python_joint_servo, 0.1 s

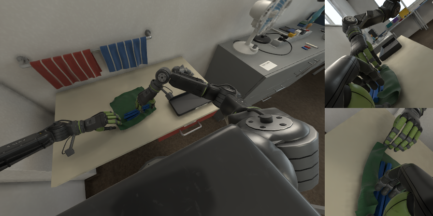R joints 43 39 -51 102 82 -72 -44, 422 -96 820, 0 2 -100, 1 100 2, 44, tips 15 18 124, 21 76 126, 4 76 125, -12 77 121, -27 79 109. L joints 74 52 -113 95 -2 39 58, 398 87 819, 0 -57 -82, 1 82 -57, 31, tips 15 -24 125, 21 -70 126, 4 -70 125, -13 -71 122, -28 -72 109. Torso joints 394. Base. Head -26 57. Camera 86 -30 1349, 48 -24 -84, -44 -90 0
right.servo_j([0.747, 0.681, -0.894, 1.773, 1.436, -1.252, -0.772])
right.gripper.move(0.044)
right.move_thumb(0.015, 0.018, 0.124)
right.move_index(0.021, 0.076, 0.126)
right.move_middle(0.004, 0.076, 0.125)
right.move_ring(-0.012, 0.077, 0.121)
right.move_little(-0.027, 0.079, 0.109)
left.servo_j([1.293, 0.901, -1.966, 1.657, -0.037, 0.684, 1.010])
left.gripper.move(0.031)
left.move_thumb(0.015, -0.024, 0.125)
left.move_index(0.021, -0.070, 0.126)
left.move_middle(0.004, -0.070, 0.125)
left.move_ring(-0.013, -0.071, 0.122)
left.move_little(-0.028, -0.072, 0.109)
torso.move(0.394)
base.move(0.000, 0.000, 0.000)
head.move(-0.450, 1.001)

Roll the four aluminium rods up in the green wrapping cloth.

right.servo_j([0.745, 0.686, -0.917, 1.761, 1.438, -1.225, -0.787])
right.move_thumb(0.015, 0.017, 0.124)
left.servo_j([1.271, 0.878, -1.958, 1.639, -0.030, 0.676, 0.998])
left.move_little(-0.028, -0.073, 0.109)
